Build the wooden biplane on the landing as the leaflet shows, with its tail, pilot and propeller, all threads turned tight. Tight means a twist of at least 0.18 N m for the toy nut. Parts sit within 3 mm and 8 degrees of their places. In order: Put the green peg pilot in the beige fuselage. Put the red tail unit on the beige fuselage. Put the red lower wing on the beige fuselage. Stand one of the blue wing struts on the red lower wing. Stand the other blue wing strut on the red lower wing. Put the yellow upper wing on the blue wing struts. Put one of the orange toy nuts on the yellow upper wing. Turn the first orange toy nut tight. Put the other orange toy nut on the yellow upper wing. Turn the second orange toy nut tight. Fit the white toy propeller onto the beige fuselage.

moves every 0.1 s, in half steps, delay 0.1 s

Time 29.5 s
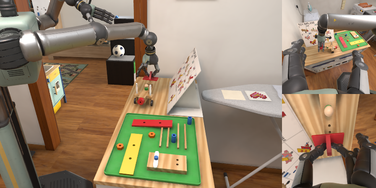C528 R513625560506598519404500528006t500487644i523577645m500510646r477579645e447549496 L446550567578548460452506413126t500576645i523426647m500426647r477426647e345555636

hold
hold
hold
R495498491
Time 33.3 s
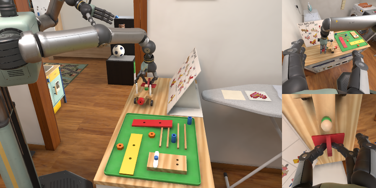C528 R511635556504598519404498530010t500486645i523577645m500513647r477579645e453550489 L446550567578548460452506413126t500576645i523426647m500426647r477426647e345556636

Rt500494500i500503499m500505500r500503499
R496494496t500489501i500514493m500509500r500513493
R495482494t500487500i500517491r500514492
R496470493t500493500i500516490r500516489
R497464491t500498500i500511492
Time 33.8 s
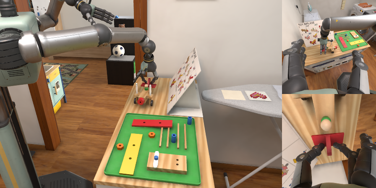C528 R511634556504598520404498530026t500477645i523589639m500520647r477589640e453549488 L446550567578548460452506413126t500576645i523426647m500426647r477426647e345555636

R495464491t500501500i500505496r500509493
R496478493
R497492494t500501500i500504496r500503497
R494498497500498500500i500504497r500501499
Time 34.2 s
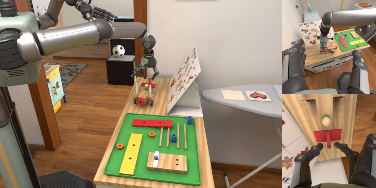C528 R511628555504598520405498530030t500475645i523599633m500522647r477601630e454545486 L445549566578548460452506413126t500576645i523426647m500426647r477426647e345555636

R496498496r500501499
Ri500504497r500504497
Ri500502498
Rt500493503m500508502
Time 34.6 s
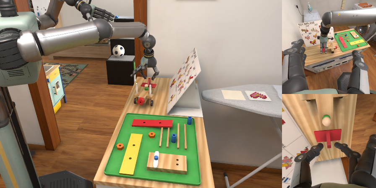C528 R511628555504598519404498529029t500475645i523602630m500522647r477601631e454544486 L446550567578548460452506413126t500576645i523426647m500426647r477426647e345555636

Rt500476505m500524504r500501499
Rt500463503i500502498m500541502
Rt500459499m500543498r500499501
Rt500470497
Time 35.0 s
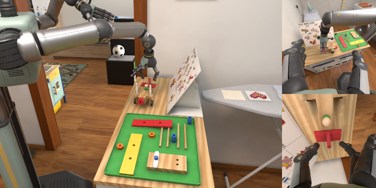C528 R511628555504598519404498529069t500457649i523600631m500544651r477603628e454544486 L446550567578548460452506413126t500576645i523426647m500426647r477426647e345555636

hold
Rt500489496m500505498
hold
R495498491t500497498i500502498m500499499
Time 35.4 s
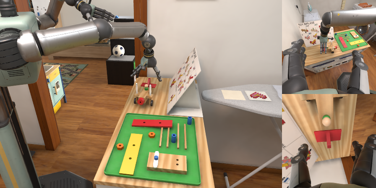C528 R511628555504598519404498529126t500429647i523601631m500573647r477602629e454544486 L446550567578548460452506413126t500576645i523426647m500426647r477426647e345555636

R491492476500492494500t500503499m500495500
R485482457501480486500t500507500m500492500
R477474440502472479500t500510500m500491500e552468386
R468472434502466479500t500510500m500490500e544484383
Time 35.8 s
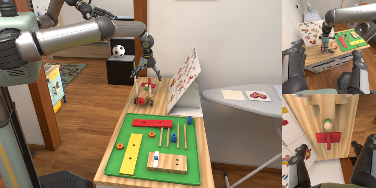C528 R509627551507598519403503522121t500430645i523600632m500568647r477602629e460540476 L446550567578548460452506413126t500576645i523426647m500426647r477426647e345555636

R465474427499462476500t500509500m500490500e532490388
R462478418497458473500t500507500m500489500
R462484409492454474500t500506500m500489500
R465490401488452476500t500506499m500489500
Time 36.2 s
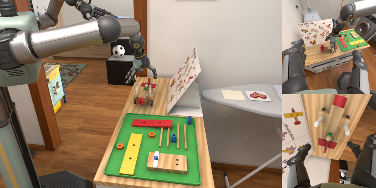C528 R502622535519595523402521494098t500440646i523600632m500556647r477602629e467535449 L446549566578548460452506413126t500576645i523426647m500426647r477426647e344555636

R472498403485454478500t500507499m500489496
R481504400482454481500t500507499m500489492
R490512398479452486500t500508500m500496497e488482432
R497518399476452492500t500509498m500497496
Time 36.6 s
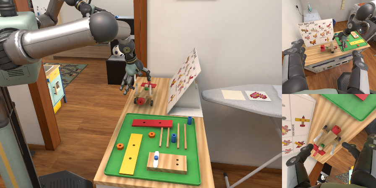C528 R497621513528594521416534458076t500447645i523600632m500541643r477602629e467530429 L445549566578548460452506413126t500576645i523426647m500426647r477426647e344555636

R502524402473452498500t500509495
R508530408472452502500m500499500
R515540413473452506500t500503501i500502498m500493497r500499501
R517548424476454512500t500501499i500503497m500500499r500500499
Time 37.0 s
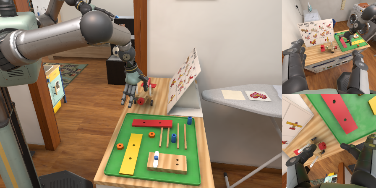C528 R497627492524596511439524424064t500457642i523600632m500538640r477602629e464528417 L446549566578548460452506413126t500576645i523426647m500426647r477426647e344555636

R517556436475458515500t500503498m500498500r500500499e508514517
R514554457481464515500t500509497i500501499m500493499r500497503e510512532
R511548474485470514500t500501496i500503497m500502500r500501499
R506538486490478510500t500502499i500503498m500496498r500499501
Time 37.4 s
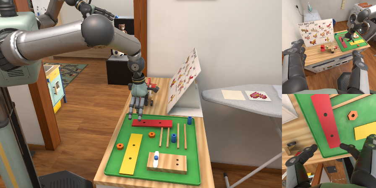C528 R501638478511599500465504407056t500461640i523599632m500535639r477602629e465531419 L446549566578548460452506413126t500576645i523426647m500426647r477426647e345556636

R500526492494486505500t500497498m500506500r500501499
Ri500504496m500504500r500504496
Ri500502498r500504496
R499498499r500504496
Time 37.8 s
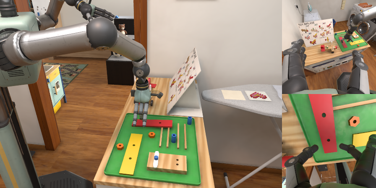C528 R502644476506600496476497403057t500462638i523601630m500536638r477600632e467534423 L446550567578548460452506413126t500576645i523426647m500426647r477426647e345556636

Rr500502498
R501508499
R504522496497500497500e507530505
R504534496e508540506
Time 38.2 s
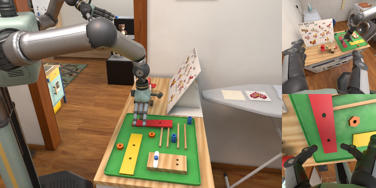C528 R502645476506600496476497403060t500460637i523602629m500538639r477599632e467534423 L446549566578548460452506413126t500576645i523426647m500426647r477426647e345556636

R503536494497500497500
R502532496
R501526499
R499520499t500502499m500498500
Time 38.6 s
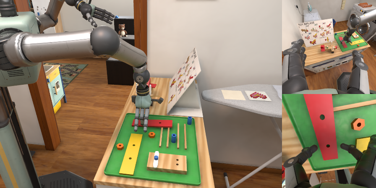C528 R503653475508599493476496403060t500460637i523602629m500538639r477599632e468541424 L446550566578548460452506413126t500576645i523426647m500426647r477426647e344555636

R500514497t500506498i500497502m500492498r500502498
R500508497t500503495i500501500m500497496r500504497
R500508497t500504495m500500499
R499508499t500502500i500500501m500497500r500503497
